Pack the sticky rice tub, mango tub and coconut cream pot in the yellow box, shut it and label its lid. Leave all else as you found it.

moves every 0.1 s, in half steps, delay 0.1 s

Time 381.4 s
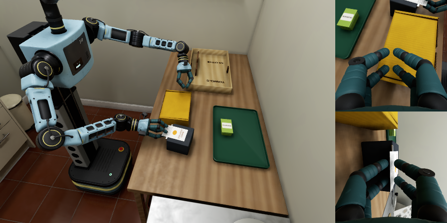C544 R497691413598520495520402494007t519489632i519512631m481512631r481488631e386657370 L526673484509570429401503490005t519511631i519489631m481489631r481511631e450635553

Rt500506500i500495500m500494500r500505500
Ri500495500m500494500r500505500
Rt500504498i500495498m500494497r500505498
Rt500508495i500489494m500488493r500509495
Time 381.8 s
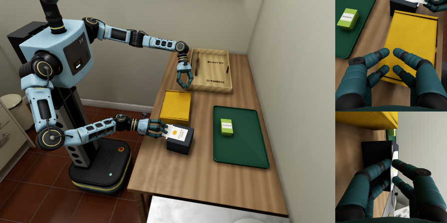C544 R497691413598520495519402494000t519493632i519508632m481509632r481494631e386657370 L526673484509570429401503490005t519511631i519489631m481489631r481511631e450635553

Rt500511493i500484491m500483490r500514492
Ri500485492
Rt500510495m500484492r500512493
R494498501
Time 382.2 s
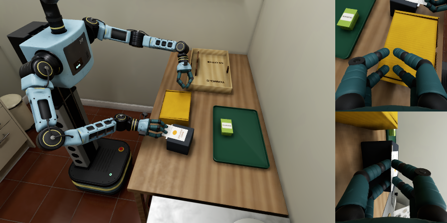C544 R497691413598520495519402494000t519494631i519507631m481508631r481495630e386657370 L526673484509570429401503490005t519511631i519489631m481489631r481511631e450635553

R492492501
R487482505e502488489
R481468510
R478452522500498502500
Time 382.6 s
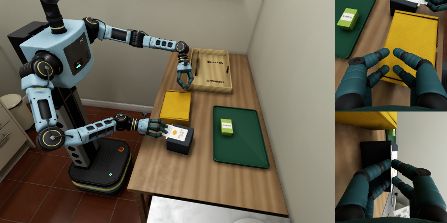C544 R497690413598520495520402494000t519495630i519506631m481507631r481495630e386656370 L526674484509570429401503490005t519511631i519489631m481489631r481511631e450635554

R485442539500496502500
R502440563501494504500
R518442586501490504500
R526450607501488506500e563514541
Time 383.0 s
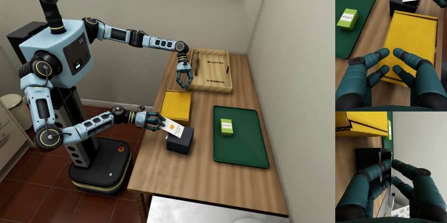C544 R495681419598521497521402494000t519495630i519506631m481507631r481495629e387654369 L525673484509570429401503490005t519511631i519489631m481489631r481511631e450636553

R529458621501488506500e573516556
R528468627501488508500e578518567
R526478631501486508500e575518576
R523486626503488507500e565516577
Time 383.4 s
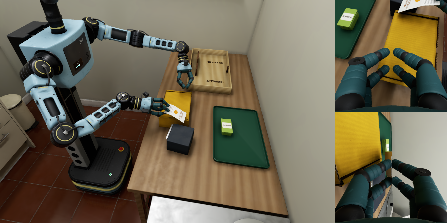C544 R500674439597525503525403495000t519495630i519506631m481507631r481495629e399657377 L526673484509570429401503490005t519511631i519489631m481489631r481511631e450635553

R518494617503488506500e557510577
R514498595501490506500
R509500570501492504500
R504500542
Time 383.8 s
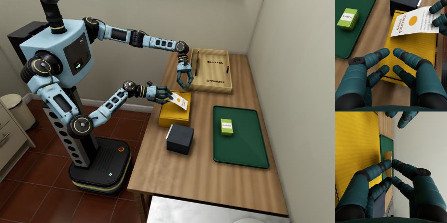C544 R504672459595529510529404495000t519495630i519506631m481507631r481495629e409659390 L526673484509570429401503490005t519511631i519489631m481489631r481511631e450635553

hold
hold
hold
hold
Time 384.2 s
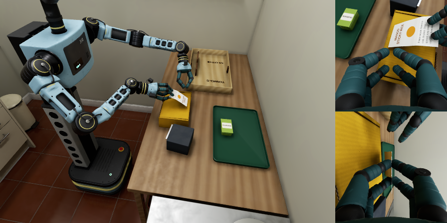C544 R505673465595530512530405496000t519495630i519506631m481507631r481495629e411660394 L526673484509570429401503490005t519511631i519489631m481489631r481511631e450635554

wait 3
R497498496
Ri500485492r500511495
hold
hold
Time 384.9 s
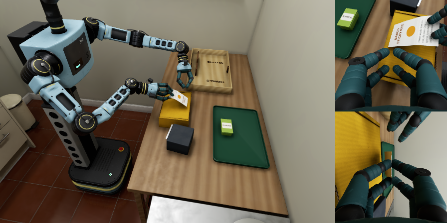C544 R505673464595530512530405496000t519495630i519506630m481507631r481495630e411659394 L526673484509570429401503490005t519511631i519489631m481489631r481511631e450635553

R498504500 L495504485
R498512498500498500500 L495510464500498500500
R496522499500496500500 L494522436502496500500
R495532497500494500500 L494530414
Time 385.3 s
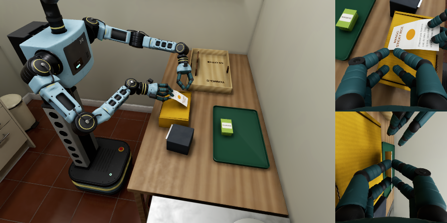C544 R505674464595530512530405496000t519495630i519506630m481507631r481495630e410660394 L526675481509570429401503490005t519511631i519489631m481489631r481511631e450636552

R491534498 L494538414502496498500
R489532498 L495542428500496498500
R490522500500498500500 L494540456
R490514502 L496532478
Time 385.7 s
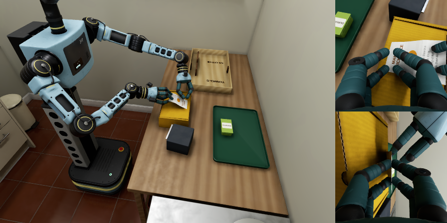C544 R503680464594530515531405496000t519495630i519506630m481507631r481495630e408662393 L525682466511570430401503488005t519511631i519489631m481489631r481511631e451638541

R494506501 L497522494
Rt500506497i500488494m500489495r500509496 L498514498
Rt500502499i500496498m500496498r500503499 L496510501
Rt500499500i500501500m500501500r500499500
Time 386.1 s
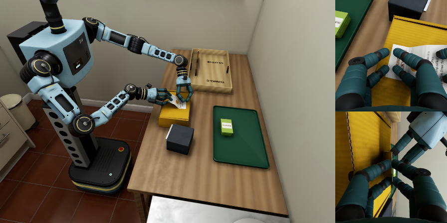C544 R503681464594530515531405497000t519495630i519506631m481507631r481495630e408662393 L525684465511570429401503487005t519511631i519489631m481489631r481510630e451639539

Rt500497500i500503500m500503500r500497500
R500498500t500495500i500505500m500505500r500495500
Rt500481500i500517500m500516500r500481500 Lr500502501
Rt500470499i500527500m500527500r500465499
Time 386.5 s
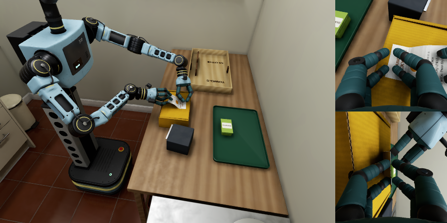C544 R503681464594530515531405497004t519490630i519511631m481511631r481491630e408662393 L525684465512570430401503487005t519511631i519489631m481489631r481510630e451639539

Rt500459497i500529500m500529500r500457497
Rt500466495r500461495
Rt500476496r500468495 Lr500503502
Rr500475495
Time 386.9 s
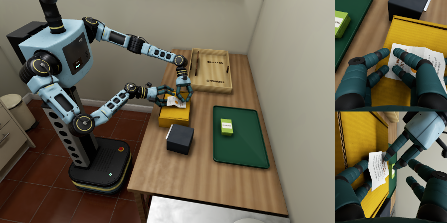C544 R503679464594530515530405497070t518453628i519539631m481539631r481457629e408661393 L525684465512570430401504487005t519511631i519489631m481489631r481510630e451639539

Rt500489498
Rt500490499 Lr500504502
Rt500492500r500481496 Lm500501500
R496516499t500493501r500481497
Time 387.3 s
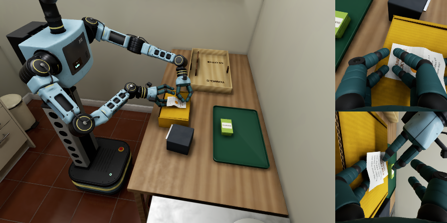C544 R503678464594529515530405497074t518451628i519542631m481542631r481455629e408661393 L525684465512570430401504487005t519511631i519489631m481488631r481510630e451639539

Rt500494501 Lr500505502
R498514498t500495501r500482498
Rt500499501i500498500m500498500r500492500 Lr500505503
R500512498t500506501i500492500m500493500r500506501 Lr500506503
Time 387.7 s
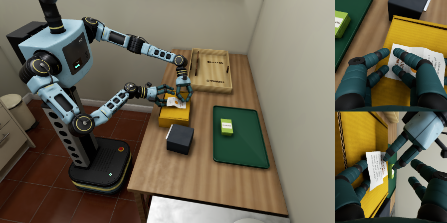C544 R503679464594530516530405497073t518452630i519542631m481542631r481456630e408661393 L525684465512570430401504487005t519511631i519489631m481488631r481510630e451639539

Rt500511500i500486499m500486499r500514500
Rt500513500i500484499m500484499r500517499
R502502500t500506500i500493500m500493500r500507500 Lr500507503
R502498500t500503500i500500501m500500501r500500501
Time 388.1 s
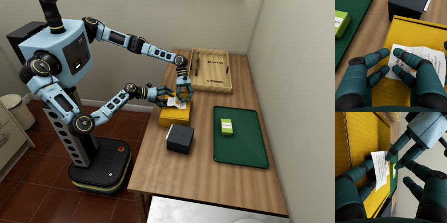C544 R503680464594531515531405497048t518465631i519528630m481529630r481470630e408661393 L525684465511570430401503487005t519511631i519489631m481489631r481510631e451639539

R500494500i500504501m500504501r500496501 Lr500507503
R500494500
R500492500m500502500r500499500
R500490500t500499500
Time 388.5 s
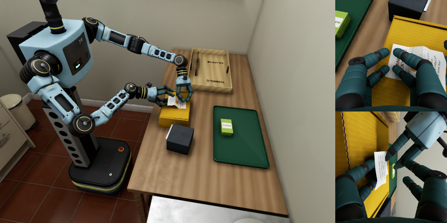C544 R503679464594530515531405497049t518465631i519531631m481531631r481468631e408661393 L525684465511570430401503487005t519511631i519489631m481489631r481510631e451639539

R500490500
R500490500 Lr500507502
hold
Lr500508502
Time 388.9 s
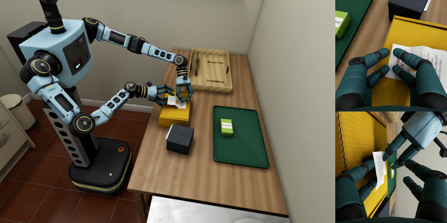C544 R503677464594530515531405497050t518465631i519531631m481532631r481468631e408661393 L525684465511570430401503487005t519511631i519489631m481489631r481511631e451639539

Lr500508503
hold
hold
hold
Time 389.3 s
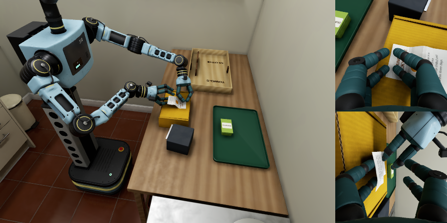C544 R503677464594530515531405497050t518465631i519531631m481532631r481468631e409661393 L525684465512570430401503487005t519511631i519489631m481489631r481511631e451639539

hold
R500500500
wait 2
R492500501
R480500502e497498493
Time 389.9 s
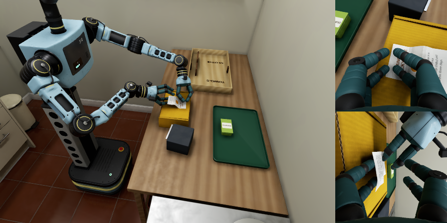C544 R503677464594530515531405497050t518465631i519531631m481532631r481468631e409661393 L525684465512570430401503487005t519511631i519489631m481489631r481511631e451639539

R460498501e487502484
R440496497t500501500m500499500r500501500e478506478
R424492486t500497500i500507500m500507500r500494500e465506464
R418488466t500493500i500511500m500511500r500490500 L496508501t500505500i500495500m500495500r500513503
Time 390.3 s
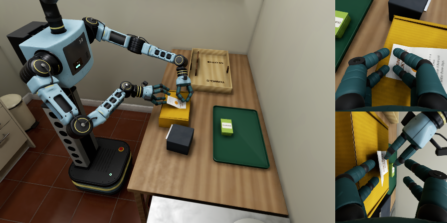C544 R496677464594530515531405497050t518465631i519531631m481532631r481468631e406661391 L525684465512570430401503487005t519511631i519489631m481489631r481511631e451639539

R422484439498500498500m500510500 L496496501r500515503
R429482414497500496500 L494484501502498500500r500516503
R443482391495498495500e427450402 L481478497500486500500
R455480376495498493500e422432399 L466476494500474500500i500499500m500499500r500503500
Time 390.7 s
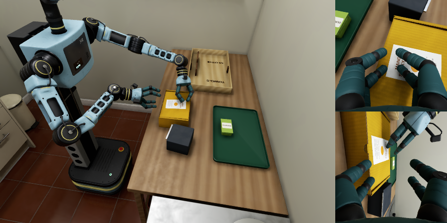C544 R483674453594529515530405498067t518458631i519541631m481541631r481459631e397660380 L525683465512571430401503486014t519516631i519485631m481485631r481522633e451639540

R464480370492498491500e419418403 L454488492498464500500r500494498
R468480372492498491500e419410415 L452500493498464498500r500492498e481512563
R473484389 L464514494496474501500r500493498
R480488414495500495500 L481522497
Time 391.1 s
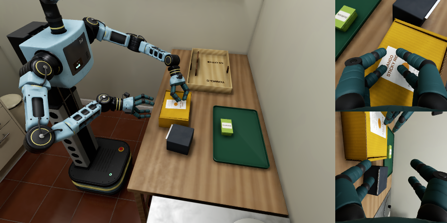C544 R477671432595526516526403502068t518458631i519542631m481542631r481458631e383647362 L519682464526570434406504467015t519516631i519484631m481484631r481519632e448641551

R489494449 L494522499
R496496476 L498518502500498500500
L498512502
L498508502
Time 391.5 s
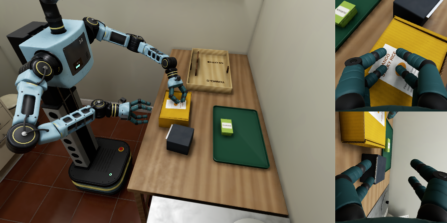C544 R475670423596524515524403503068t518458631i519542631m481542631r481458631e376638357 L517684463528570434407503463015t519516631i519484631m481484631r481516631e447643553

L499498504
L496484503
L478478502500490500500
L453476501500478500500
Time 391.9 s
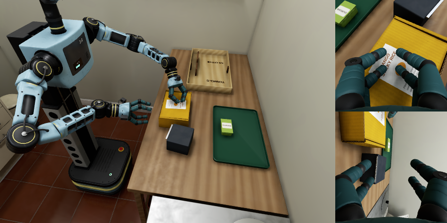C544 R476670422596525515524403503068t518458631i519542631m481542631r481458631e376638357 L517683463529570435408503462015t519516631i519484631m481484631r481516631e447642554

L436488504500468500500
L436500506498468500500
L454514504498478500500e484510523
L478522502498488500500
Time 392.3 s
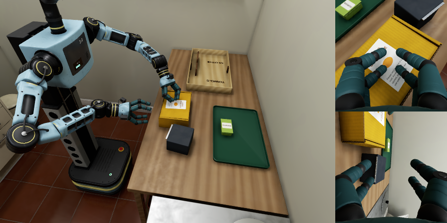C544 R475670423596524515524403503068t518458631i519542631m481542631r481458631e375638357 L508682464540570440415503448015t519516631i519484631m481484631r481516631e444643560

L494522501
L498518500
L498512500
L496508503
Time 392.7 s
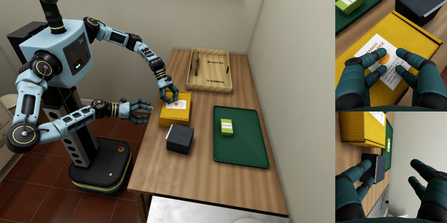C544 R475670423596524515524403503068t518458631i519542631m481542631r481458631e376638357 L507685464542569441417503445015t519516631i519484631m481484631r481516631e443645562

L496496503
L496480503t500507500i500493500m500494500r500507500
L497468505t500512500i500488500m500486500r500516500
L496460511i500489500m500488500r500512500
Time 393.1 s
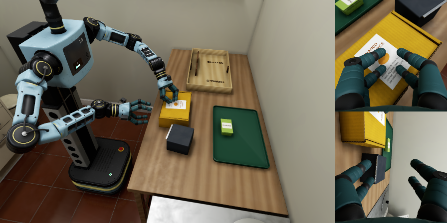C544 R475670422596525515524403503068t518458631i519542631m481542631r481458631e376638357 L506683464541570441417503445022t519519631i519481631m481481631r481519631e443645562

L491452530m500493500r500507500
L485446552
L480448579
L476454598e463464584
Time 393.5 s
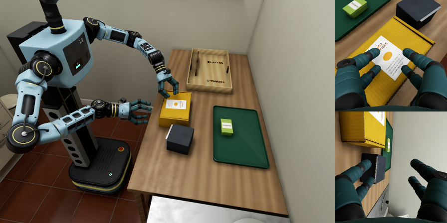C544 R475670422596524515524403503068t518458631i519542631m481542631r481458631e375638357 L505675470542569441417503445039t519528631i519472631m481472631r481528631e442642566

L472458611e452458592
L470460613e443454590
L470464611e438450585
L472466603e438452573
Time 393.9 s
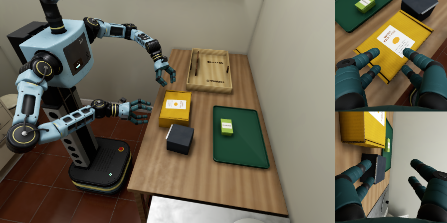C544 R475670423596524515524403503068t518458631i519542631m481542631r481458631e375638357 L501668488542569441417503445039t519528631i519472631m481472631r481528631e435635581

L479472583
L485480560
L490490534
L495496515
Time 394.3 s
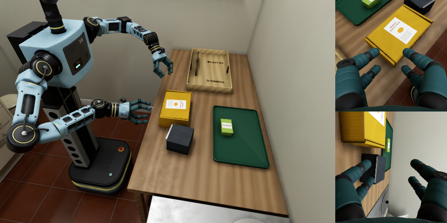C544 R475670423596524515524403503068t518458631i519542631m481542631r481458631e376638357 L497663503542569441417503445039t519528631i519472631m481472631r481528631e424627593

hold
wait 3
R496498499
hold
hold
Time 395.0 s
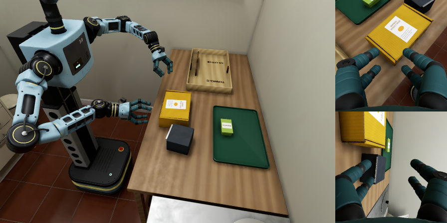C544 R475670423596524515524403503068t518458631i519542631m481542631r481458631e376638357 L497663503541569441417503445039t519528631i519472631m481472631r481528631e424627593

hold
hold
hold
hold
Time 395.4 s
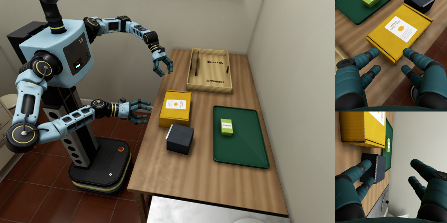C544 R475670423596524515524403503068t518458631i519542631m481542631r481458631e375638357 L497663503541569441417503445039t519528631i519472631m481472631r481528631e424627593

hold
hold
hold
hold
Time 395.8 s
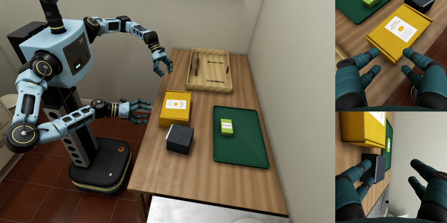C544 R475670423596524515524403503068t518458631i519542631m481542631r481458631e375638357 L497663503541569441417503445039t519528631i519472631m481472631r481528631e424627593

done
